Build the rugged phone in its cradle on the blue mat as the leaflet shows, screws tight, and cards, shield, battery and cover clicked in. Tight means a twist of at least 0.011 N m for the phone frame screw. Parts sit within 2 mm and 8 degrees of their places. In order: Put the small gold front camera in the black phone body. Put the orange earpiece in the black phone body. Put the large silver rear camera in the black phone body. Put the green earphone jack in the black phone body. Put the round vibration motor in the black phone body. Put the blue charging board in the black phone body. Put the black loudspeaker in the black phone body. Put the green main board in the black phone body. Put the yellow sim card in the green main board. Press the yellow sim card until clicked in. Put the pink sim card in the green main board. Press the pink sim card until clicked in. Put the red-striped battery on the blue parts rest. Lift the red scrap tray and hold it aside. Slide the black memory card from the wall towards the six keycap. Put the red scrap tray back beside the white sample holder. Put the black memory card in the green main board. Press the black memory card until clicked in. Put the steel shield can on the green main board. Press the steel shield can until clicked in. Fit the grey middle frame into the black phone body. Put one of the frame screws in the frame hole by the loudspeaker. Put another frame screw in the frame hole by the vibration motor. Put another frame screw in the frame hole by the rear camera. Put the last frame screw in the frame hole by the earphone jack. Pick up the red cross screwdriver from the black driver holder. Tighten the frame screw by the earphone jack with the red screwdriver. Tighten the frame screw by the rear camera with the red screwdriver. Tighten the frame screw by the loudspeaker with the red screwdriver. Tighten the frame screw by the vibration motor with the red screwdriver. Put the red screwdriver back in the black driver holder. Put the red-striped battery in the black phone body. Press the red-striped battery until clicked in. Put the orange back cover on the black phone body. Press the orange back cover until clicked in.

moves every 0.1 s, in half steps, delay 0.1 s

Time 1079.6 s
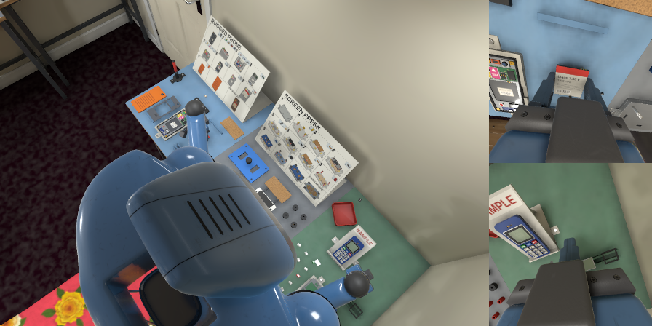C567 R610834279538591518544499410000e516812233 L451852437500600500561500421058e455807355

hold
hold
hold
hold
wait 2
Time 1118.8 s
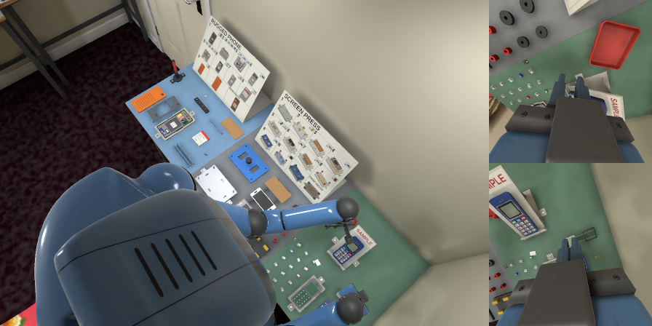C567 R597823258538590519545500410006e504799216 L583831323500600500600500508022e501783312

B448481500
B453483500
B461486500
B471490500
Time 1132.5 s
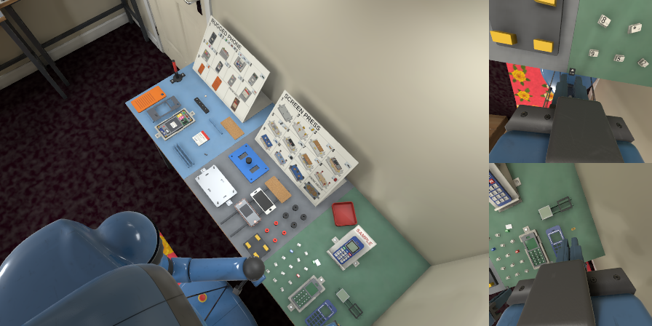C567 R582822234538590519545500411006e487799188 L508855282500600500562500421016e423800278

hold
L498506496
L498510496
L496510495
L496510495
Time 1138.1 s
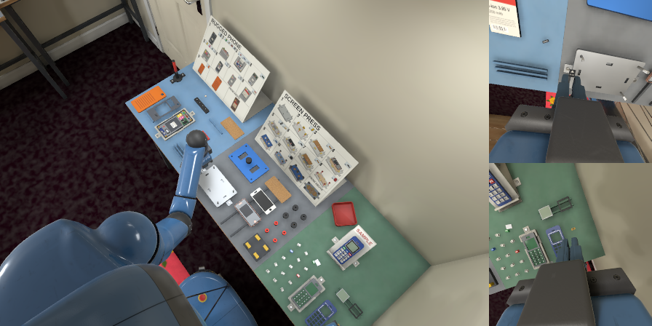C567 R582822234538590519545500411006e487799188 L457839395500600500561500421011e437793313

B504527499
B507537500
B509546502
B512552503
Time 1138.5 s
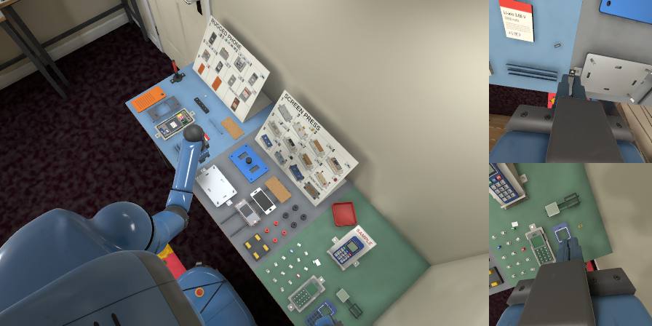C567 R576823241538591519544500410006e481799197 L452838403500600500561501421011e432793322

B513556502
B513558501
B512559501
B511557501
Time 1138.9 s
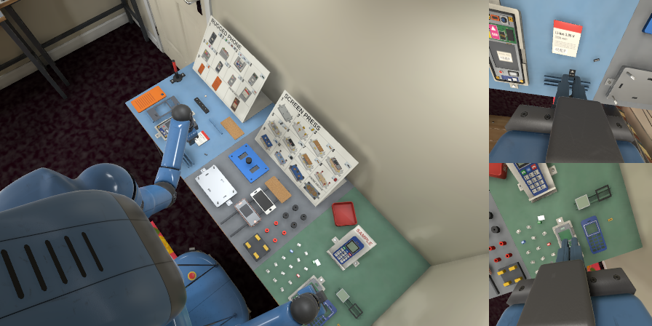C567 R564822265538590519544500410006e469799219 L440839426500600500561500421011e420793344

B510553501
B508548500
B506541500
B505531500
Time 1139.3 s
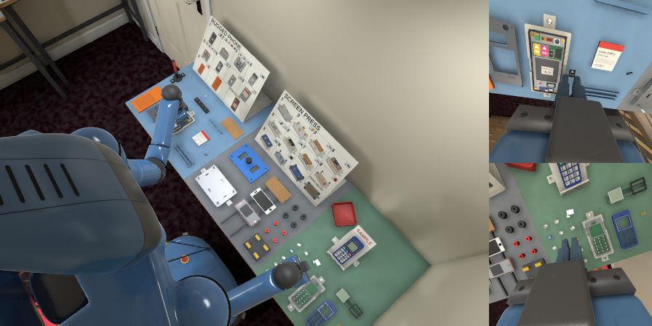C567 R552822287538590519545499411006e458799241 L428839448500600500561500421011e409793366

B504521500
B502510500
hold
L500496493
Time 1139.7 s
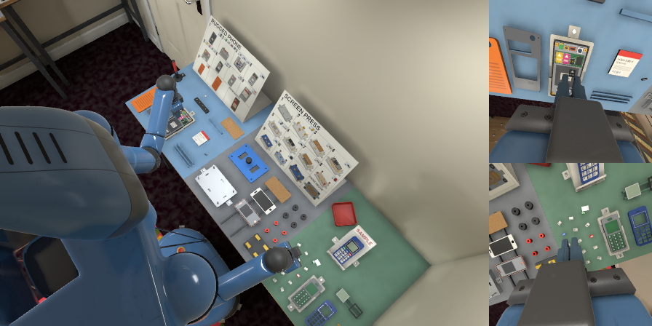C567 R547822297538590518545499410006e453799250 L423839458500600499561500421011e404793376

hold
hold
hold
hold
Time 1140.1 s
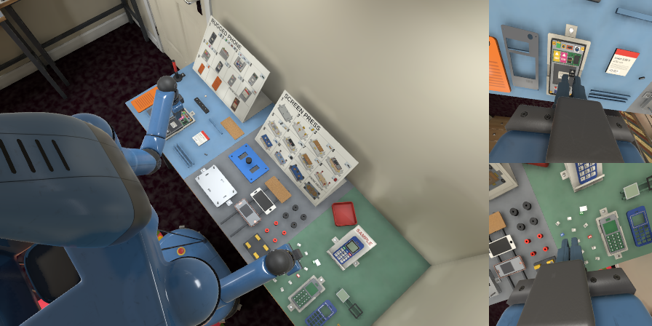C567 R548822295538590519545500410006e453799250 L424838456500600500561500421011e404793375

hold
hold
hold
R497498498 L499500494
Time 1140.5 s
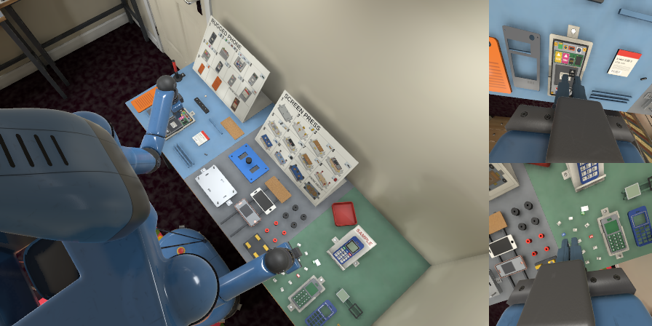C567 R548822296538591519545500411006e453799250 L423839457500600500561500421011e404793375

L498506496
L496514499
L496524499
L497534498
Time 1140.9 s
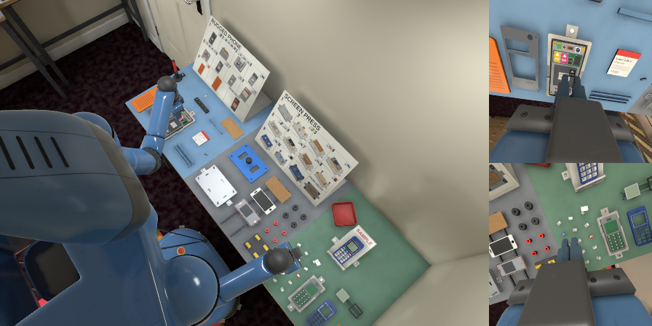C567 R548822296538591519545500410006e453799250 L423840456500600500561500421011e404793375

L497538498
L495536497
R498504496 L495528497
L497518498
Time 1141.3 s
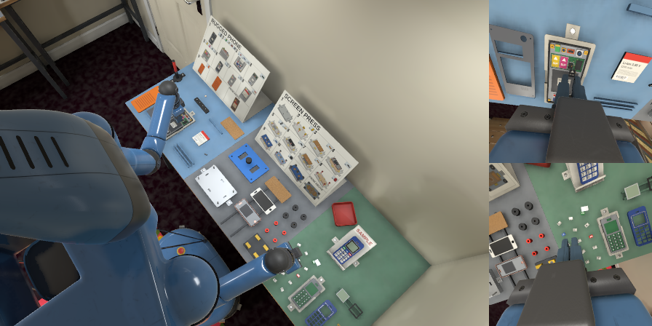C567 R548822296538591519545500411006e453799250 L423848456500600500561500421011e404793374

hold
L497502498
hold
hold
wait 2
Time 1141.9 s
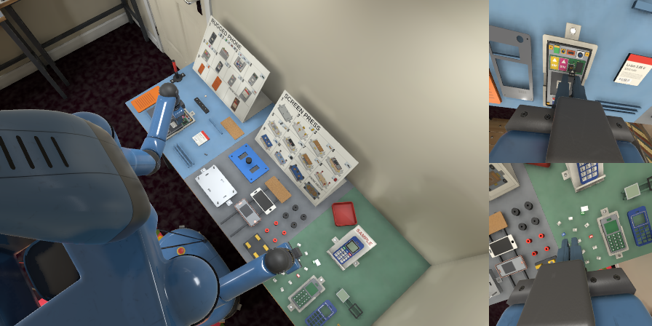C567 R548822296538591519545500411006e453799250 L423850456500600500561500421011e404793374

L496502499
hold
L496500499
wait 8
L497502498494500508500
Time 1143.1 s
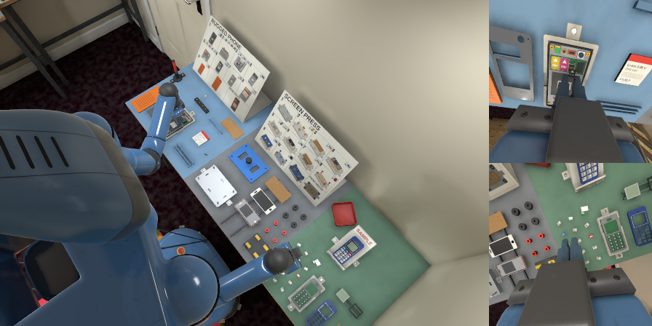C567 R548822296538591519545500411006e453799250 L423850457500600500561500421011e403793374

L497506498488500518500
L499510502484500520500
L499514502484500520500
L498512499491500513500
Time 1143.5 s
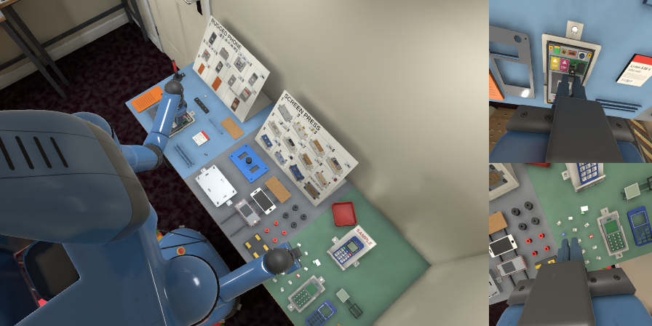C567 R548822296538590519545500411006e453799250 L423851457489599492561500421011e406790380

L495508497
hold
L498500496500500500504
L498500496
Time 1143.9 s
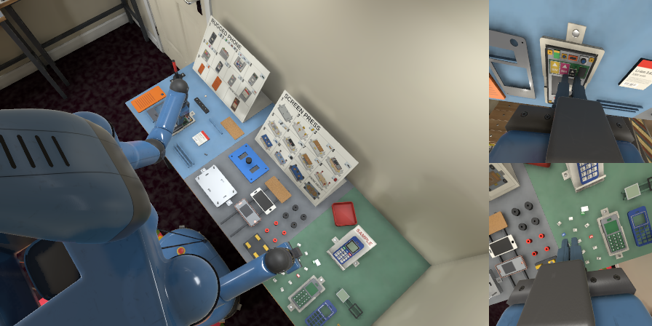C567 R548822296538591519545500411006e453799250 L423853457483598488561501421011e408788383

hold
hold
hold
L497500498
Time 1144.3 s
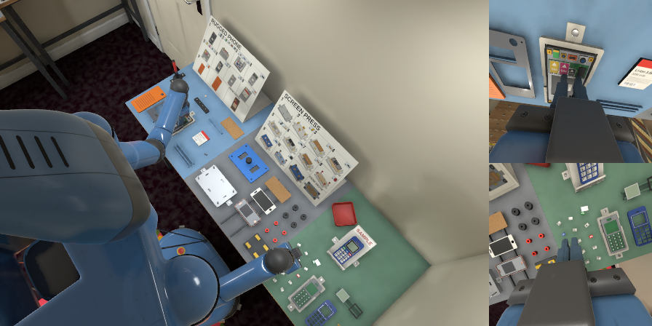C567 R548822296538591519545500411006e453799250 L423853457483598487561501421015e408788383

R498502496
hold
hold
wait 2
L497494498
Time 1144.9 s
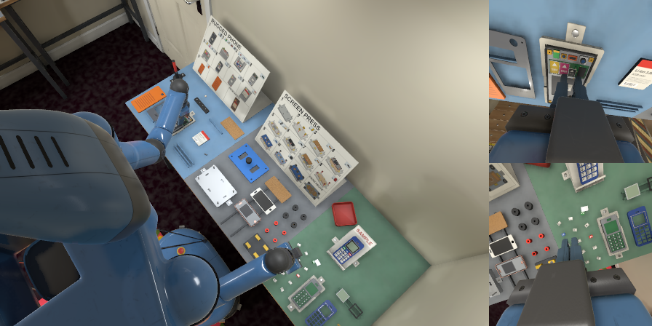C567 R548822296538591519545500411006e453799250 L423853457483598488561501421015e408788383

L497488498
L498488496
L498492499505500496485
L503496509526500486500
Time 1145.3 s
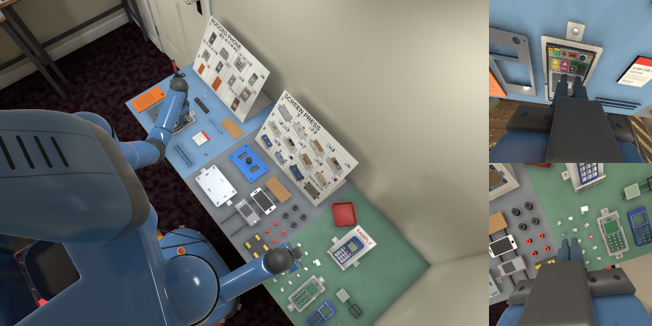C567 R548822296538590519545500411006e453799250 L423851457483598488561501421015e408788383

L509500518551500474500
L517504526567498465500
L518502527569496465500
L510504517547496476500
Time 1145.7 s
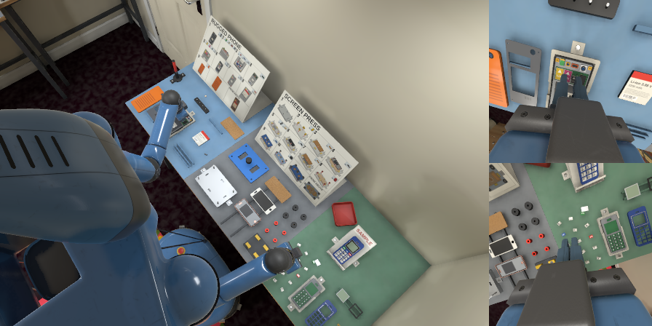C567 R548822296538591519545500411006e453799250 L426851462503596527564519426015e403796367

L503508507521498490500
hold
hold
hold
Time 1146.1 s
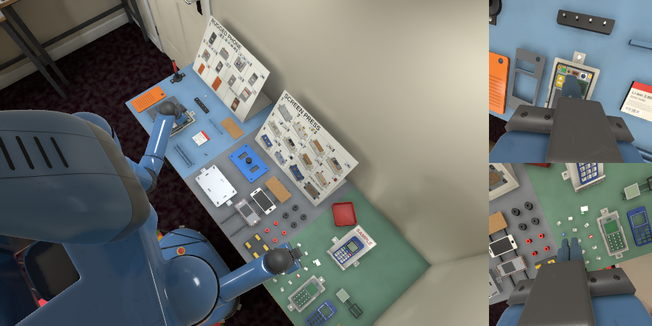C567 R548822296538591519545500411006e453799250 L428851464509590542566526430000e401798357

hold
hold
hold
hold
